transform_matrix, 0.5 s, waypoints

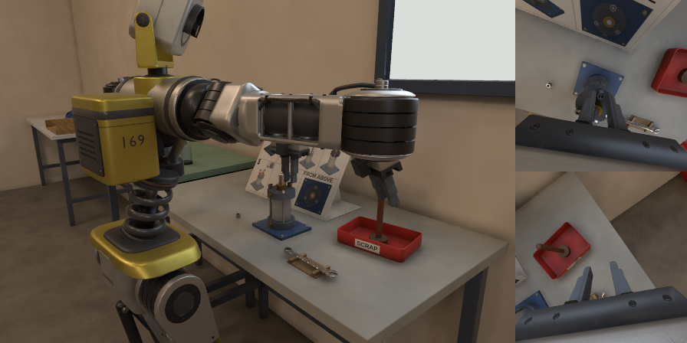R 361 -378 199, 37 -18 -91, -45 -89 0, 32. L 433 -22 154, 0 0 -100, 4 -100 0, 20. Base. Camera -364 -765 473, 64 72 -26, 74 -67 -2
right matrix: 0.815 -0.447 0.368 0.361 -0.410 -0.894 -0.179 -0.378 0.409 -0.005 -0.912 0.199; gripper: 0.032
left matrix: 0.999 0.039 -0.002 0.433 0.039 -0.999 0.000 -0.022 -0.002 0.000 -1.000 0.154; gripper: 0.020
base: 0.000 0.000 0.000

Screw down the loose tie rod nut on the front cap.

left matrix: 0.843 0.538 -0.002 0.433 0.538 -0.843 -0.003 -0.022 -0.003 0.001 -1.000 0.145
